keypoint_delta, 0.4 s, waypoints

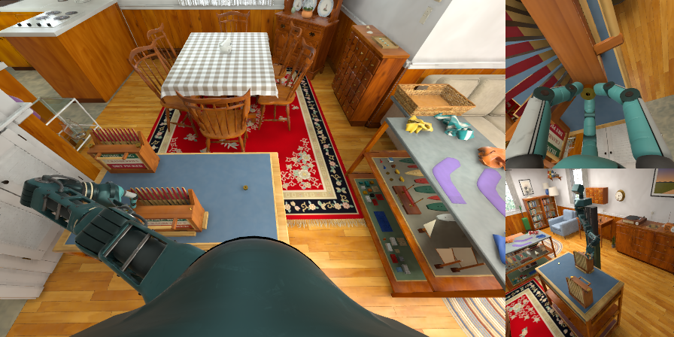R -473 627 271, -1 100 6, -82 3 -57, 18, tips 0 -21 152, 14 8 152, -14 8 152. Base. Camera 1692, 0 81 59, 100 0 0

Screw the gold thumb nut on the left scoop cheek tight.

R502500500488499516512501482t500497500i502502500m499501500 B500500500
